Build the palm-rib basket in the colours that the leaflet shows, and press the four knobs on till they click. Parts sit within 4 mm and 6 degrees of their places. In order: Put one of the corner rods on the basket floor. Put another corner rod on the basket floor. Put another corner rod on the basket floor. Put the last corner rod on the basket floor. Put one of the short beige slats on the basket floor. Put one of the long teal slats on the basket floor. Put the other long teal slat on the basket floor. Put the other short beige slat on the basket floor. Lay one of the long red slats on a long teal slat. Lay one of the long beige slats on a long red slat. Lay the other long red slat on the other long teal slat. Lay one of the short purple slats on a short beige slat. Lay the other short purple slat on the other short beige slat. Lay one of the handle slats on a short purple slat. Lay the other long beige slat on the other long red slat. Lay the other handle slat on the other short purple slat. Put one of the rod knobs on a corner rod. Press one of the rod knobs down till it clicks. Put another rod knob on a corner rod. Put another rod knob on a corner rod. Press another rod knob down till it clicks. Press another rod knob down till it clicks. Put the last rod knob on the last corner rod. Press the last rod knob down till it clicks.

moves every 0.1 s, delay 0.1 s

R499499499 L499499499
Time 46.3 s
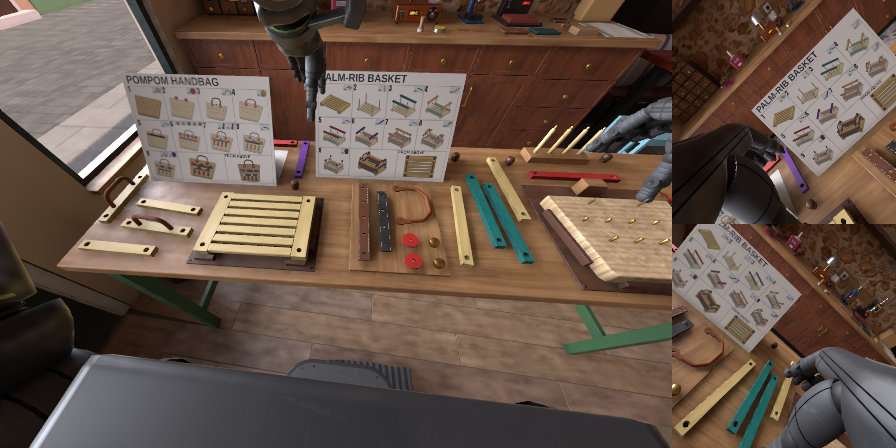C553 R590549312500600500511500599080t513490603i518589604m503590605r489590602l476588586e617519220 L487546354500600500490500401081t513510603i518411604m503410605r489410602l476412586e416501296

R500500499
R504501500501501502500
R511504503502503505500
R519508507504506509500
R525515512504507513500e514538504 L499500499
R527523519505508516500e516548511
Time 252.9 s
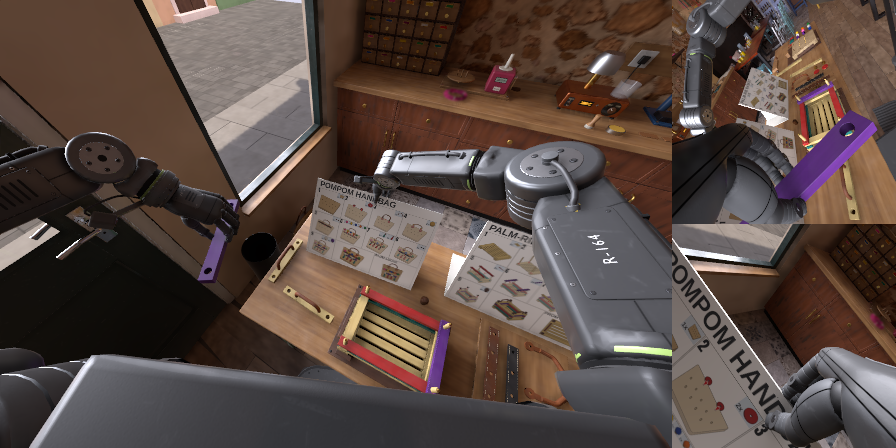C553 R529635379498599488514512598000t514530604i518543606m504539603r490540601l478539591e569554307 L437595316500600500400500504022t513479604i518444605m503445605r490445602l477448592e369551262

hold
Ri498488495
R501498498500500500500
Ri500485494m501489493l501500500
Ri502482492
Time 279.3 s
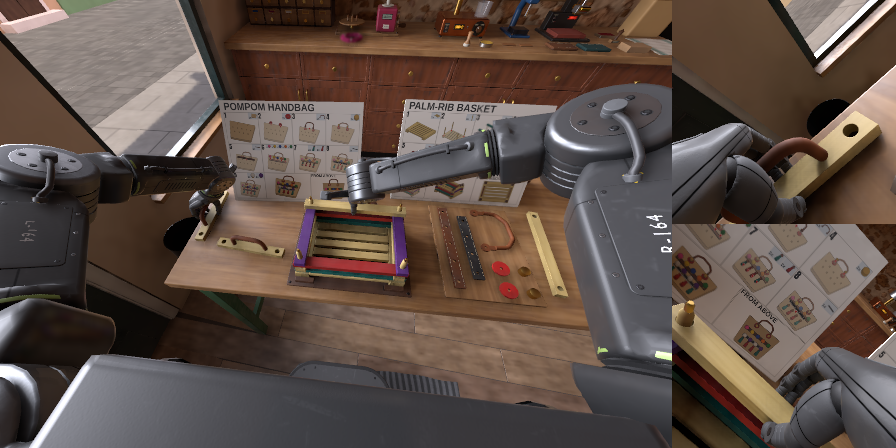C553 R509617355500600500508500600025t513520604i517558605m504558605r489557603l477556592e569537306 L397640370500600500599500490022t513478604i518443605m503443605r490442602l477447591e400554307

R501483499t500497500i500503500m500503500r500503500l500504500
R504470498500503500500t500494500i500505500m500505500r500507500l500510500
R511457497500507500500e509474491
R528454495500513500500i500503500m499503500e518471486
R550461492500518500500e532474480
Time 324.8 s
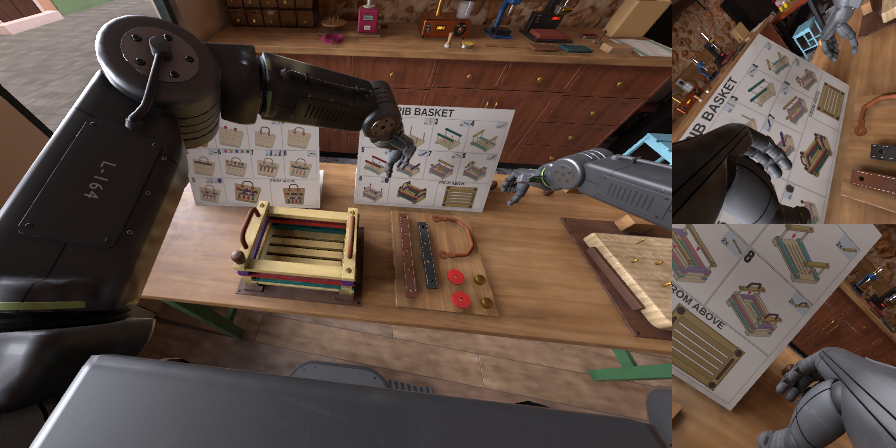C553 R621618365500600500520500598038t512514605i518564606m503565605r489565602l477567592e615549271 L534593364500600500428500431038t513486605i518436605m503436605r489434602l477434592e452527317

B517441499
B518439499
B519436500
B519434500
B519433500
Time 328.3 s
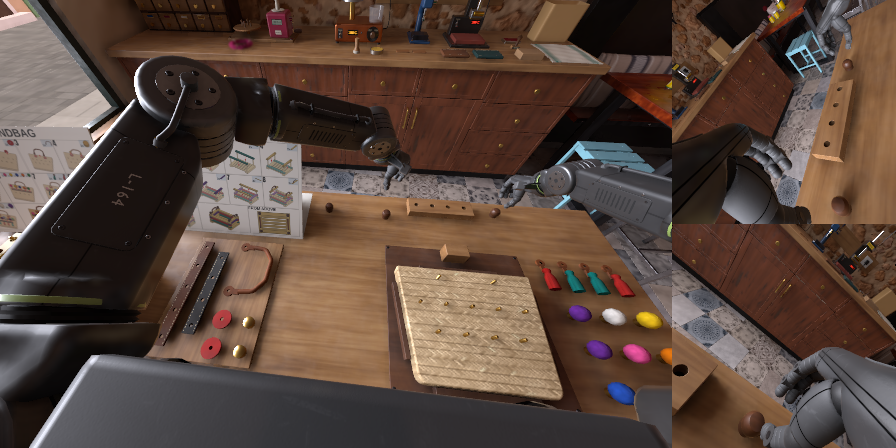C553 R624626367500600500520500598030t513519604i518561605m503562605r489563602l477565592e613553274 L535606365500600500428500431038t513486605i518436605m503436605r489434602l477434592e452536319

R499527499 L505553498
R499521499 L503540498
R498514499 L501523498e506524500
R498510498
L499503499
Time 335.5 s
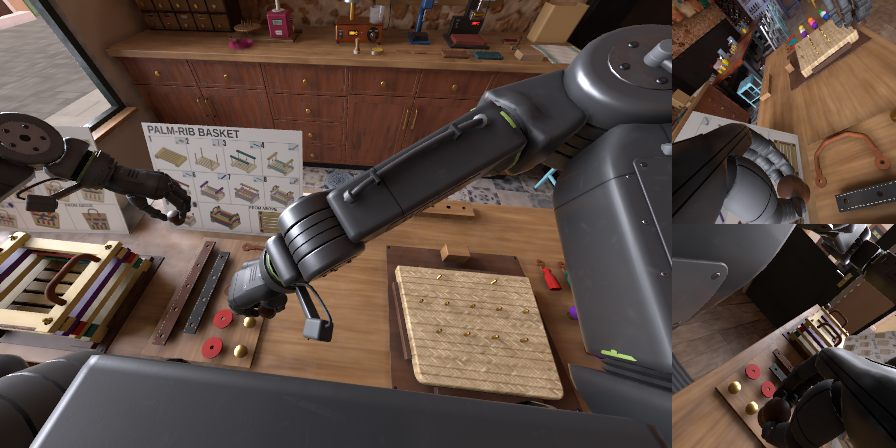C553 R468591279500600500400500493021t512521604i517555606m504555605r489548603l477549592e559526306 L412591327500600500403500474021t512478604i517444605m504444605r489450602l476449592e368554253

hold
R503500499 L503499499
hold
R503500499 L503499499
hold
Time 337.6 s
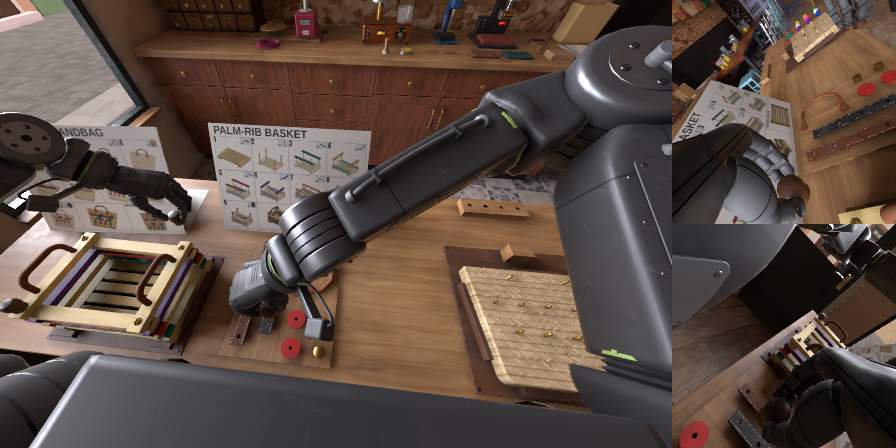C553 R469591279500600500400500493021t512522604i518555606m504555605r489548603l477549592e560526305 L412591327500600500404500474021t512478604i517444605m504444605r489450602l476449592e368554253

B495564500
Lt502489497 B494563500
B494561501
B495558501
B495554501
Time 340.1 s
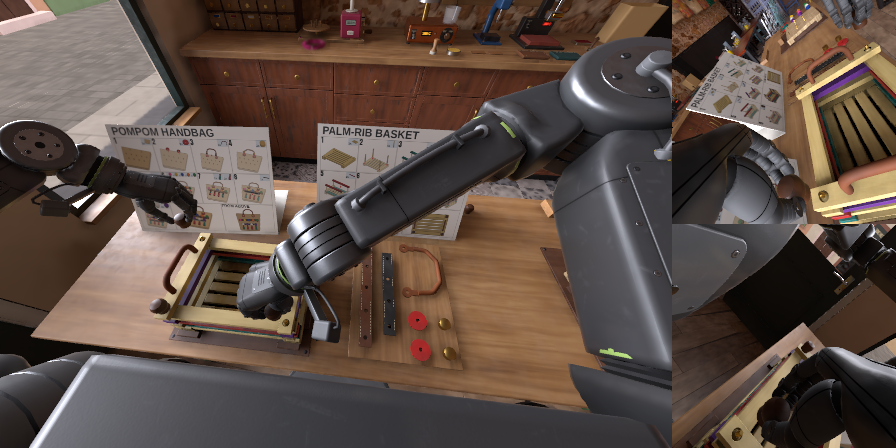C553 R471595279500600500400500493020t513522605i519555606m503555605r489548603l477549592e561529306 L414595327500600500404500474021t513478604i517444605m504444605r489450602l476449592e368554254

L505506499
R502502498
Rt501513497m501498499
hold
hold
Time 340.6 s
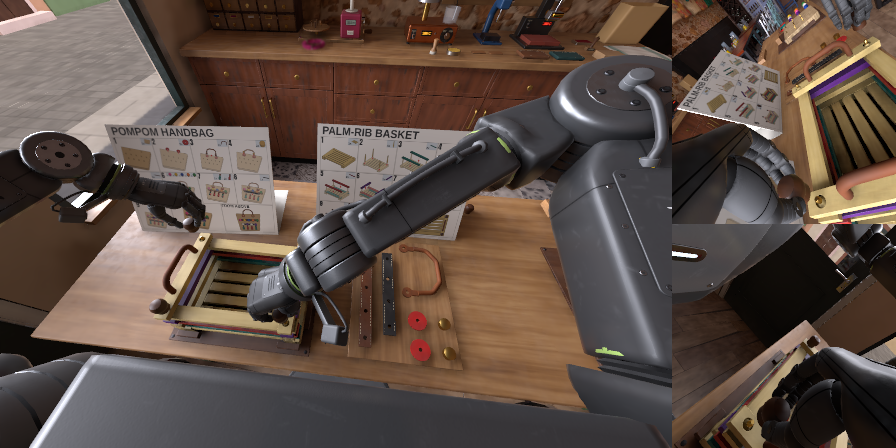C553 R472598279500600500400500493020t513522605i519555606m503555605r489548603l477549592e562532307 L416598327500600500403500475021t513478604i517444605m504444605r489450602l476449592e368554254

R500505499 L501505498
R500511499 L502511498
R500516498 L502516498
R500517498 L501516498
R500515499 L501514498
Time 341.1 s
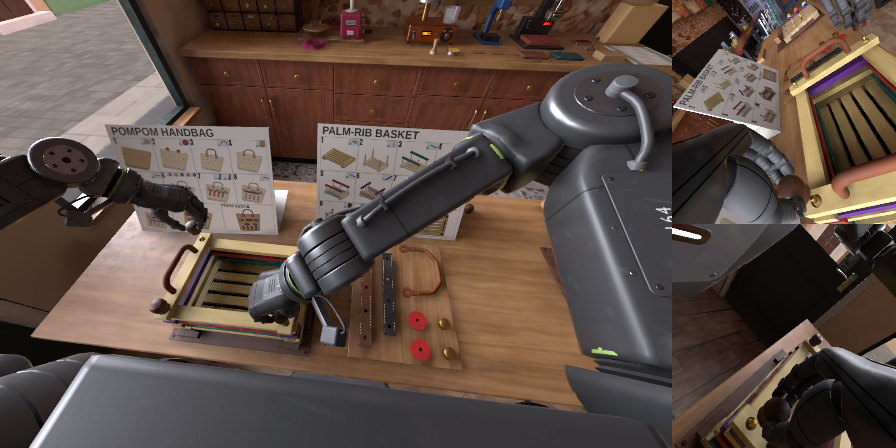C553 R472602279500600500400500493021t512522605i519555606m504556605r489548603l477549592e561535308 L417602327500600500403500475021t513478604i517444605m504444605r489450602l476449592e368554254

R500512499 L501512498
R501510499 L501509499
R501508499 L501508499
R501507500 L501506499
R501505500t503513497i498488496 L500505499
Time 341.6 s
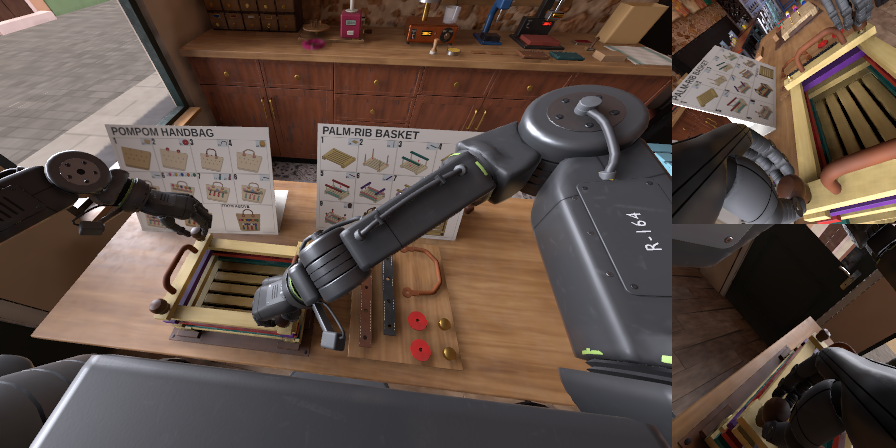C553 R472607279500600500400500493021t512522605i519555606m504556605r489548603l477549592e561539308 L417606327500600500403500475021t513478604i517444605m504444605r489450602l476449592e368554254

hold
R501501499
hold
hold
Lt500495499i500504499m500502499
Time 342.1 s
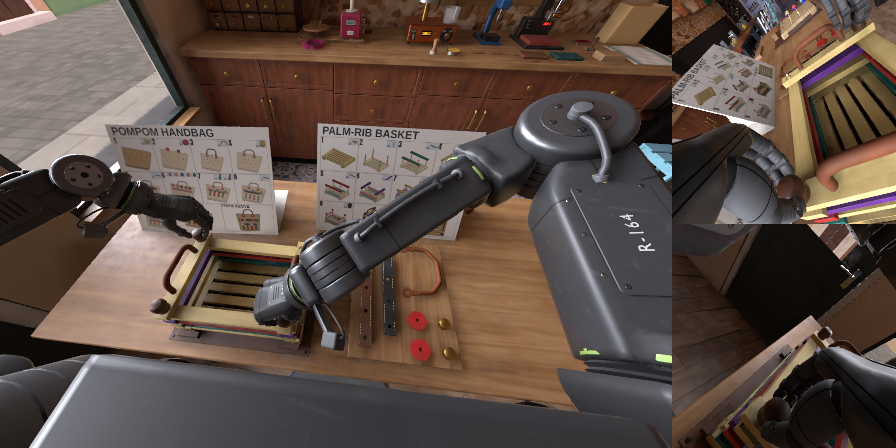C553 R472608279500600500400500493021t513522605i517555606m504555605r489548603l477549592e561540309 L416607327500600500403500475021t513478604i517444605m504444605r489450602l476449592e368554255

L501498499t501500500i500501500m500501500
L501497499t500501500i500499500m500499500r500499500l500499500
L502494499t500501500i500498500m500498500r500498500l500498500
L503489500t500502500i500497500m500497500r500497500l500497500
L506484501t500502500i500497500m500497500r500496500l500496500
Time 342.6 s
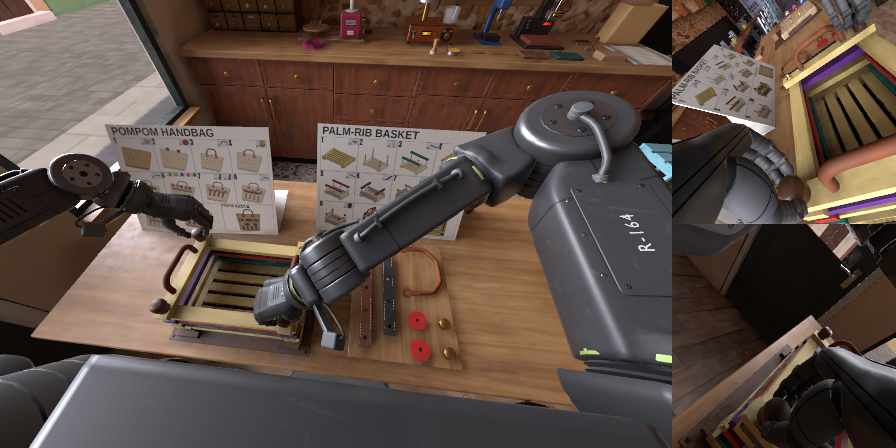C553 R472608279500600500400500493021t513522605i517555606m504555605r489548603l477549592e561540309 L417606327500600500403500474025t513480604i518442605m504442605r489448602l476447592e368554255

L514486503t500506500i500493500m500493500r500490500l500490500
L521491505r500490500l500489500
L519499505r500490500l500490500
L511504503
L504507501
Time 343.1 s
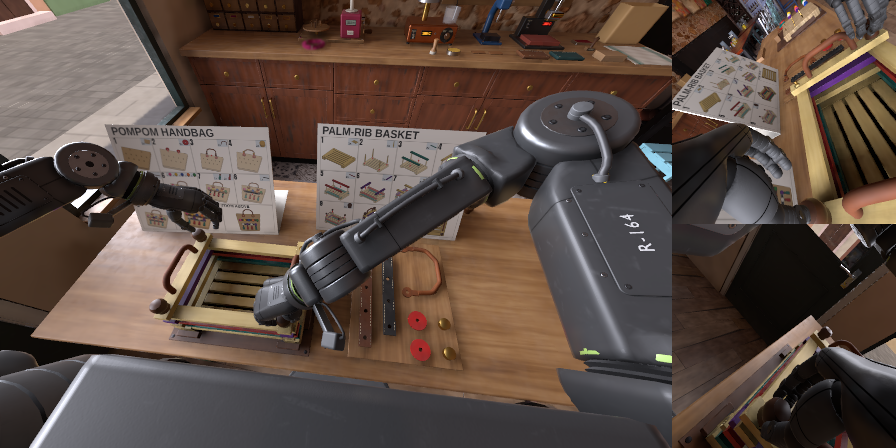C553 R472608279500600500400500493021t513522605i517555606m504555605r489548603l477549592e561540309 L422603328500600500403500475038t513486604i518435605m504436605r489436602l476434592e369552258

Rt501513497i500489497 L501508499
L501509499t499500500
L500510499
hold
L500507499
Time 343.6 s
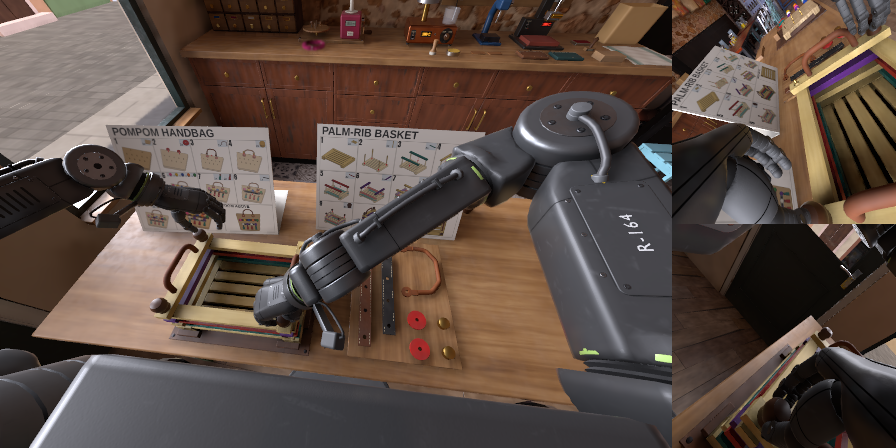C553 R472608280500600500400500493021t513522605i518555606m504555605r489548603l477549592e560540309 L422604329499600500403499474039t512487604i518435605m504435605r489435602l476434592e368552260

L500502499t500498501
L500496499
L500495499t500497501
hold
hold
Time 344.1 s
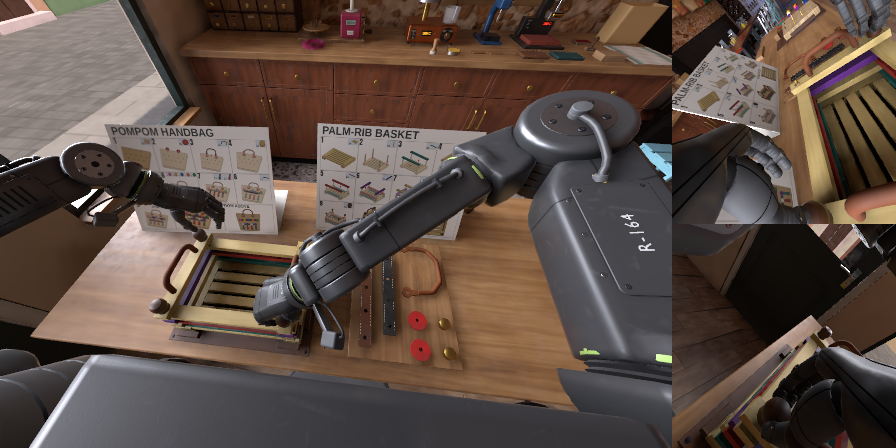C553 R472608279500600500400500493021t513522605i518555606m504555605r489548603l477549592e561540308 L422603329499600499403499475038t512486605i518435605m504435605r489435602l476434592e369552259

Lt500501500
hold
L500499499
Rt500507499i500494499m500499500 L499495499
Rt501500500i500499500m500499500 L498487498
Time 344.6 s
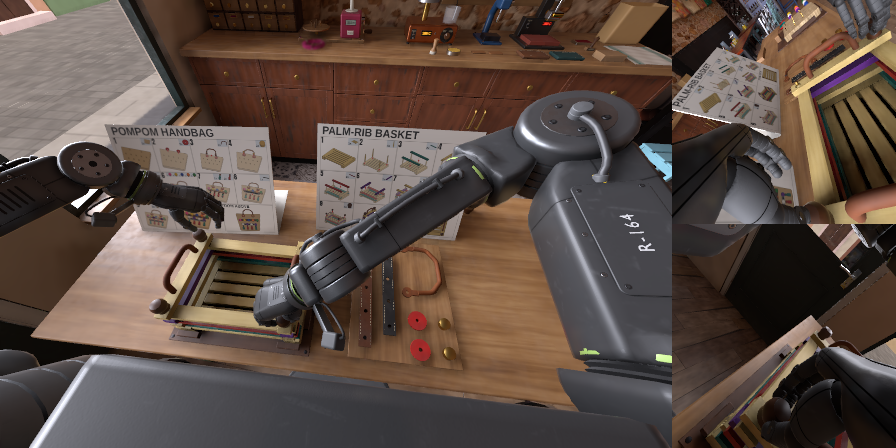C553 R472608279500600500400500493021t513521605i518555606m504555605r489548603l477549592e561540309 L422603329500600500403500475038t512486605i518435605m504435605r489435602l476434592e369552258

R501498499t500499500i500501500m500501500r500501500l500501500 L494479497
R501496499t500499500i500502500m500502500r500502500l500502500 L486472494
R500492499t500498500i500503500m500503500r500503500l500503500 L482471493
R498486499t500497500i500503500m500503500r500504500l500504500 L481474493
R492484498t500493499i500509499m500508500r500511500l499512500e491484498 L487481495500500500500
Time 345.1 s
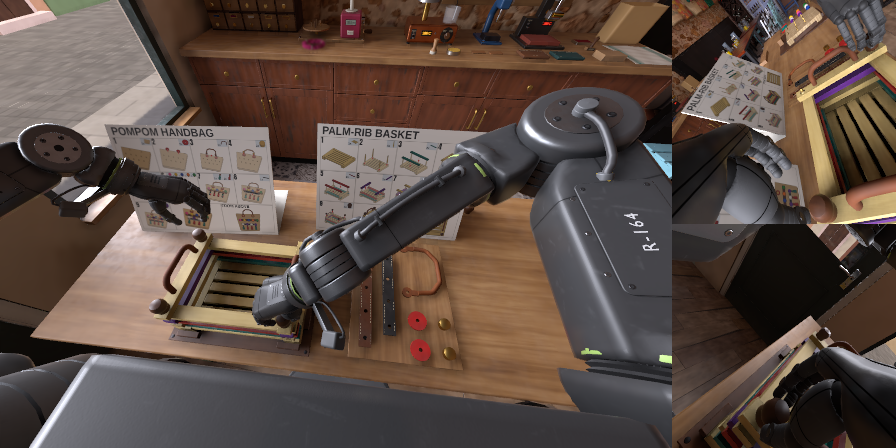C553 R472606279500600500400500493027t513519605i518558606m504558605r489551602l477552592e561538308 L417593327500600500403500474038t512486605i518435605m504435605r489435602l476434592e368553255

R483488497t500495499i500507499m500506500r500515500l500513500 L493489497
R480495497l500512500
R485502497t500499500
R494506498
R500508498i499499500
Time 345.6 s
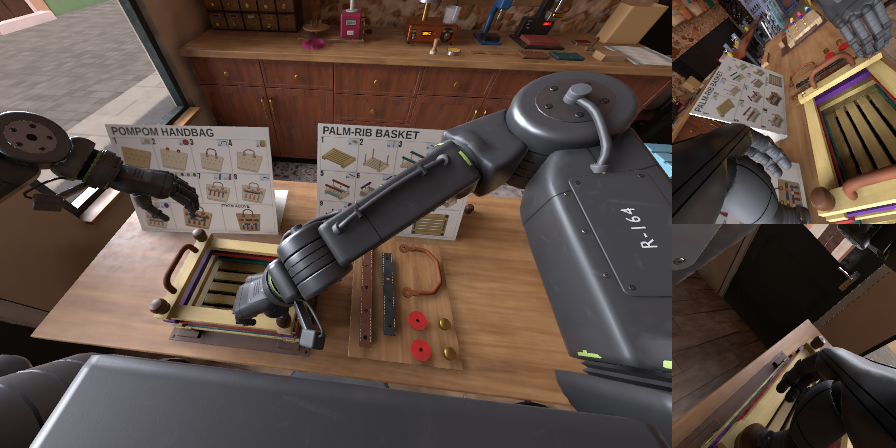C553 R466603279500600500400500493039t512513604i518565605m504564605r489565603l477567592e555536309 L415591327500600500403500474038t512486605i518435605m504435605r489435602l476434592e368553254

R502509498
R501510499t501501500
R500509500
Rt502503501
R501505500t502504501
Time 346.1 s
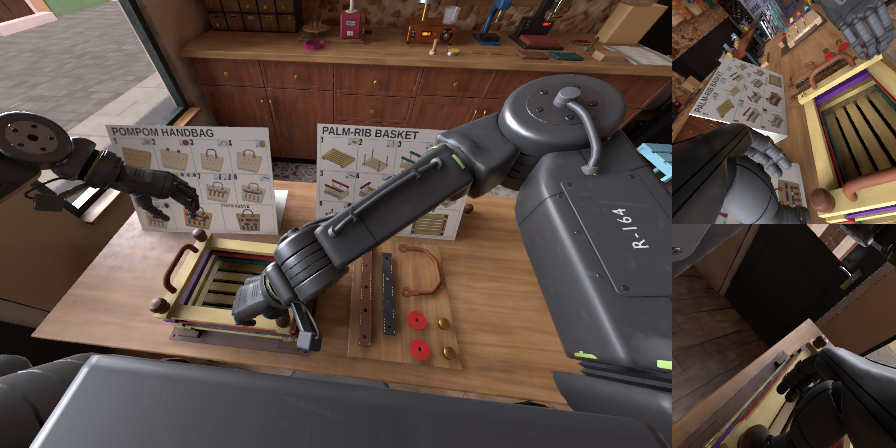C553 R465604279501600500400501493041t511511604i517564605m504564605r489566603l477567592e553536309 L415591327500600500403500474038t512486605i518435605m504435605r489435602l476434592e368553254

R502498500t502505501
R501495500t503507501
R501495500t503506501
hold
Rt500500499
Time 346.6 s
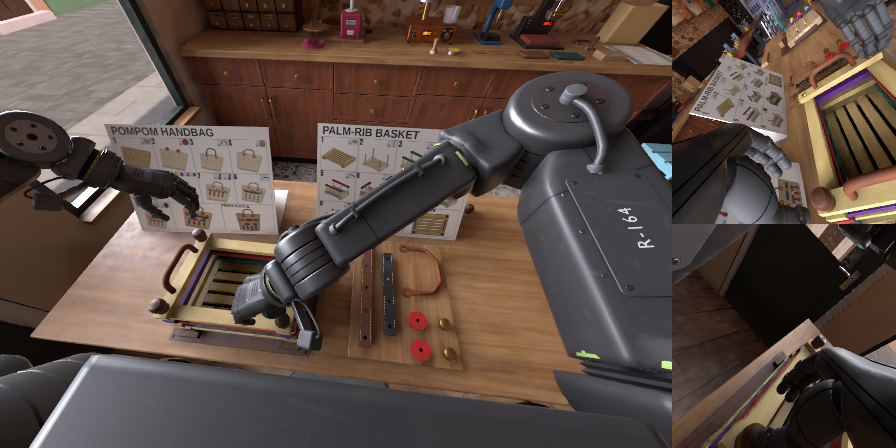C553 R466603279500600500400500493035t514517605i517564605m504564605r489566603l477567592e555535308 L415590327500600500403500474038t512486605i518435605m504435605r489435602l476434592e368553254

Rt499498499
hold
R501498499t499498500
R503488500500501500500
R508477502500502500500
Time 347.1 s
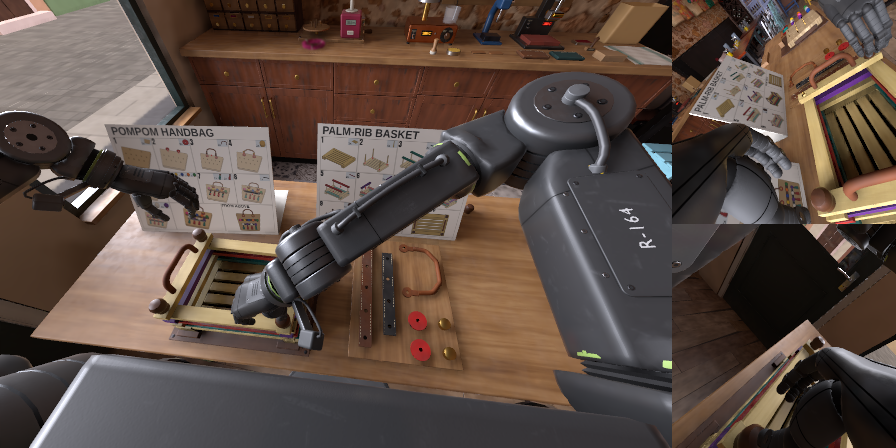C553 R466602279500600500400500493037t513514604i517564605m504564605r489566603l477567592e555535308 L415590327500600500403500474038t512486605i518435605m504435605r489435602l476434592e368553254

R525472513500505500500
R545474524500508500500e555478483 L501499498
R562483534500512500500
R573492540500514500500
R577499542500516500500
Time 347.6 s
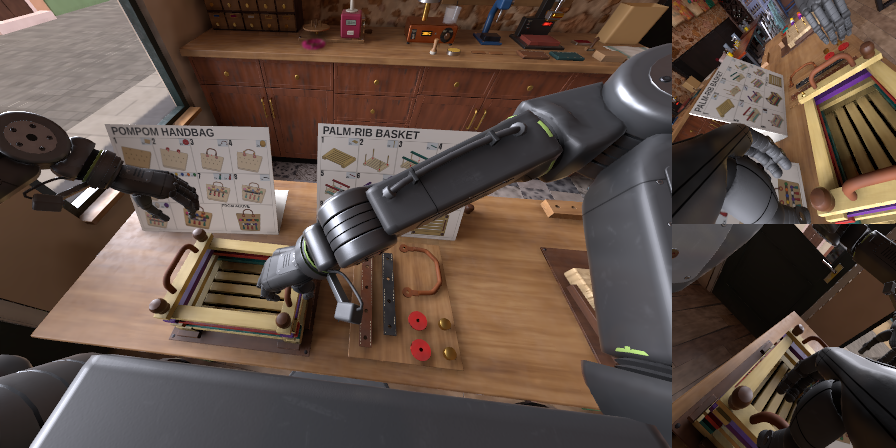C553 R483593289499600500400499505037t513514605i517564605m504564605r489566603l477567592e577528301 L415590326500600500403500474038t512486605i518435605m504435605r489435602l476434592e368553254

R579502543500517499500
R579504543500518499500e571512450
R579504543500518499500e564513446
R579504543500519499500e555515445
R580504543500520499500e548517445
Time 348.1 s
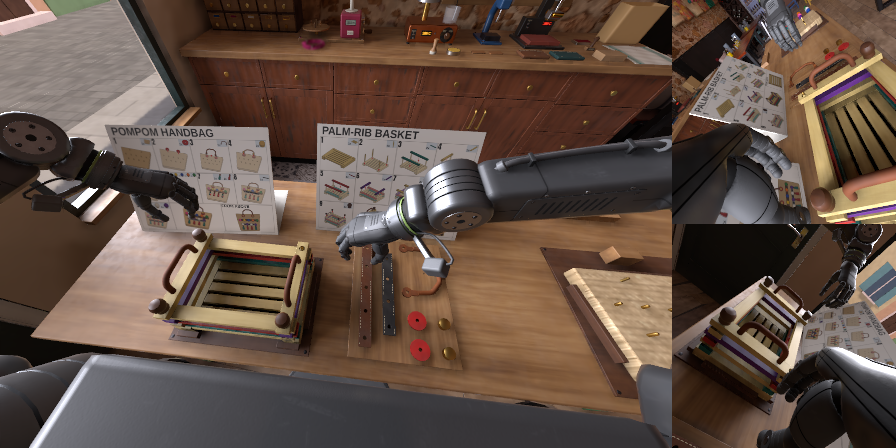C553 R514594307499600500405499530037t513514605i517564605m504564605r489566603l477567592e607534281 L415591326500600500403500474038t512486605i518435605m504435605r489435602l476434592e368553254

R580504543500521499500e538517449
R580504543500522499500e530516454
R580505544500522499500e523516461
R580504544500522499500e517512467
R580504544500522499500
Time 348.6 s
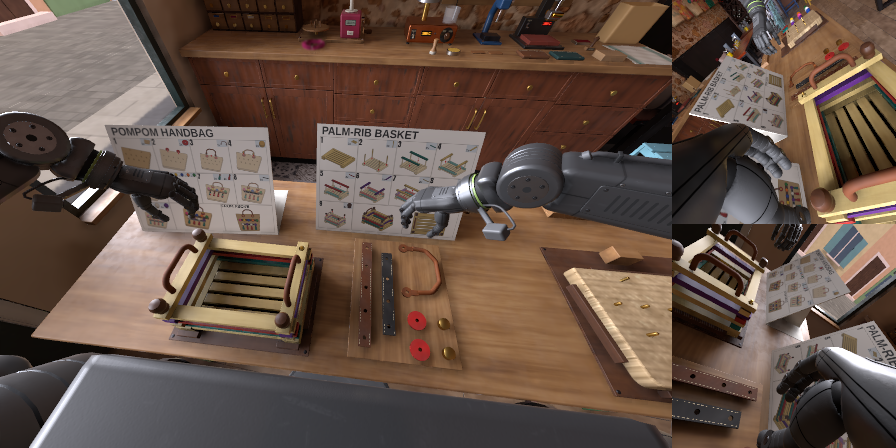C553 R546596325499600500418499557037t513514605i517564605m504564605r489566603l477567592e619541262 L415591327500600500403500474038t512486605i518435605m504435605r489435602l476434592e368553254

R580504544500522499500
R580504544500522499500
R580504544500522499500
R580504544501522499500
R580504544501521498500e497502509
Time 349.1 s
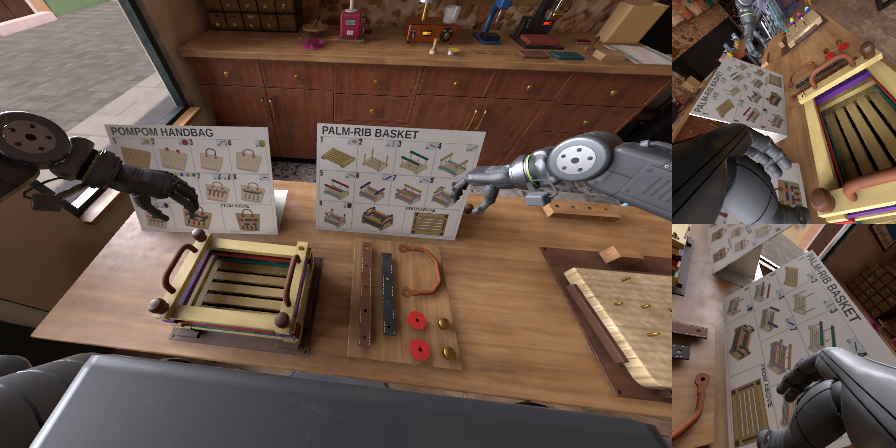C553 R578597343499600499438500579037t513514605i517564605m504564605r489566603l477567592e621544258 L415590327500600500403500474038t512486605i518435605m504435605r489435602l476434592e367553254

R580505544501521498500e494501516
R579505544500520498500e490500524
R578510543500519499500e486503531
R576516542501518499500
R566532536501517499500
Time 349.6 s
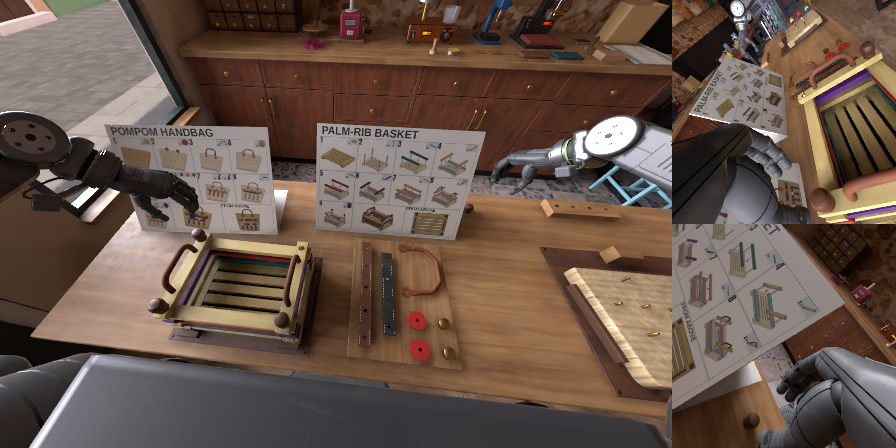C553 R609600361499600499462501592037t513514605i517564605m504564605r489566603l477567592e617545268 L415590326500600500403500474038t512486605i518435605m504435605r489435602l476434592e367553254

R550546529501516498500
R523554518501514498500
R497551510501511498500
R475541505501508498500
R464530503e495502507
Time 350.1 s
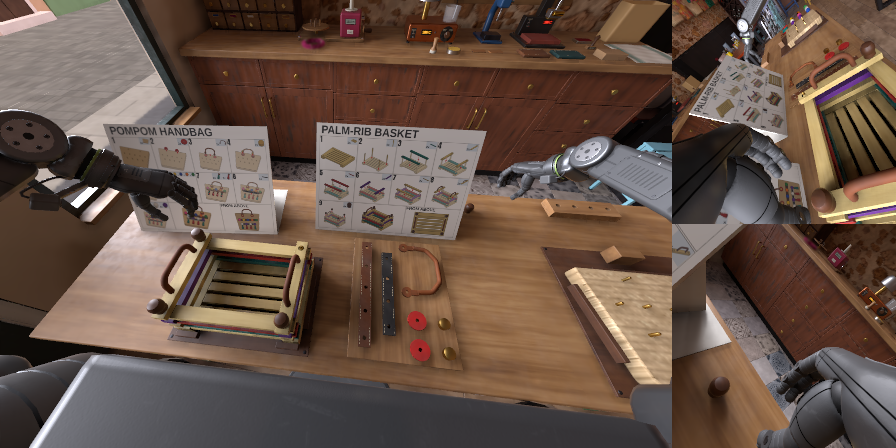C553 R618619369499600499479500598037t513514605i517564605m504564605r489566603l477567592e612554277 L414590326500600500403500474038t512486605i518435605m504435605r489435602l476434592e367553253

R461520503e494496508
R465512503501501500500e494494509
R476506501
hold
hold
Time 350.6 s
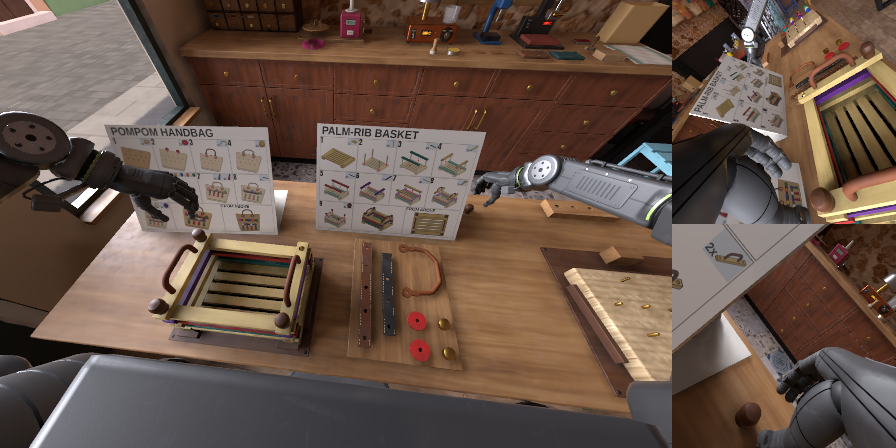C553 R606625370500600500481500598037t513514605i517564605m504564605r489566603l477567592e610552279 L415591326500600500403500474038t512486605i518435605m504435605r489435602l476434592e368553253

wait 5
R499499499
hold
hold
hold
R498502501t500501500r500498500l500499500
R497506503499500500500t500505500i500497500m500498500l500498500
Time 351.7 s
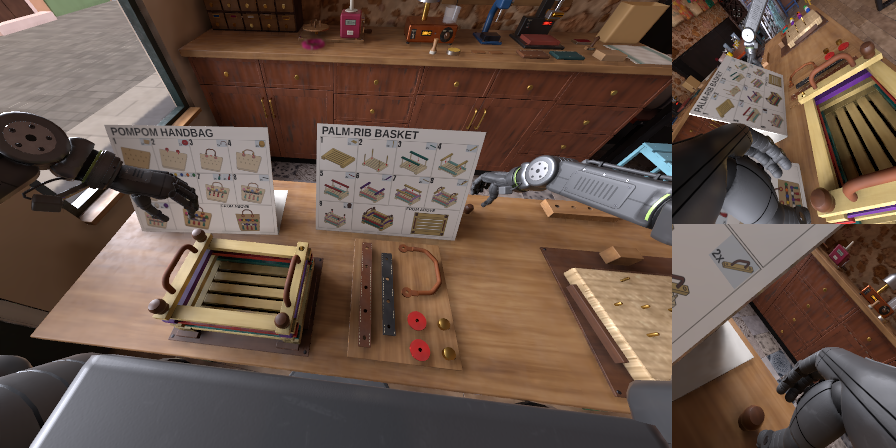C553 R606625370500600500481500598037t513514605i517564605m504564605r489566603l477567592e610552279 L415590326500600500403500474038t512486605i518435605m504435605r489435602l476434592e367553253

R497509504t500502500i500498500l500500499
R498511503t500504500i500497500l500499500
R499515501t500499500i501500500
R499519500l500499500
R500521499i500501500
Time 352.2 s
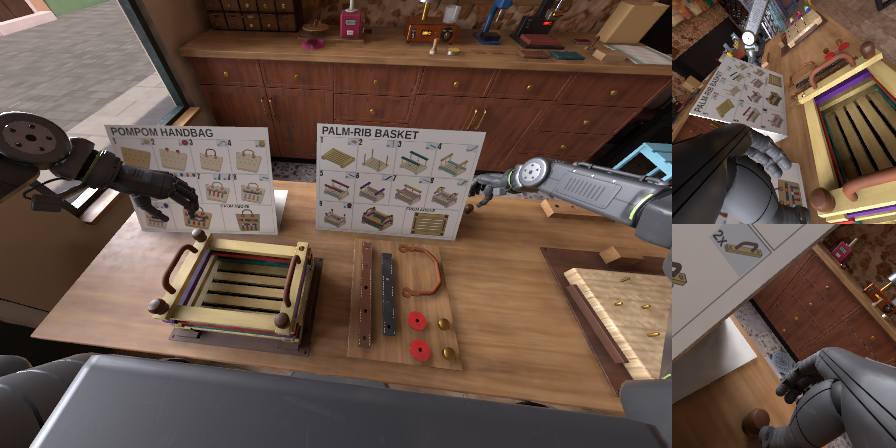C553 R605630372500600499481501598032t513517605i518562605m504562605r489564603l477565592e608556282 L415590326500600500403500474038t512486605i518435605m504435605r489435602l476434592e368553253

R500521499
R500516499
R500512499
R500506499
hold
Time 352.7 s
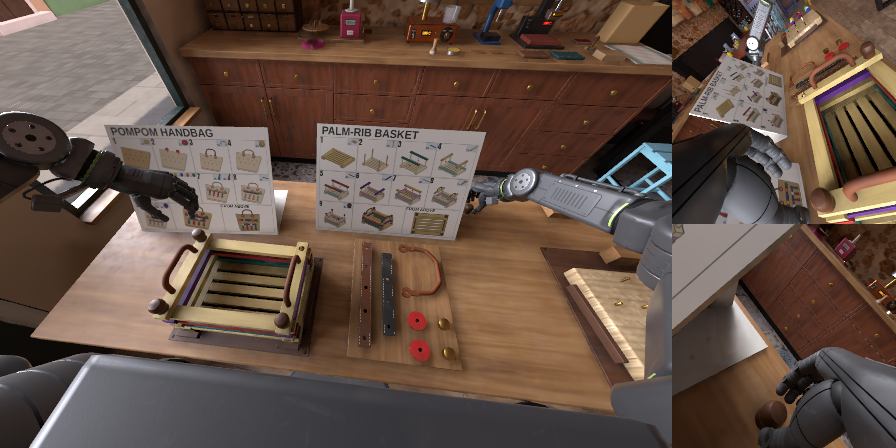C553 R605637372500600499481501598033t513516605i517562605m504562605r489564603l477565592e606560283 L415590326500600500403500474038t512486605i518435605m504435605r489435602l476434592e367553253

hold
hold
Rt500503500i500497500m499497500r500496500l500497500
Rt500505500i500495500m499495500r500494500l500495500
Rm500495500l500495500
Rt500505500i500495500m500495500r500494500l500495500
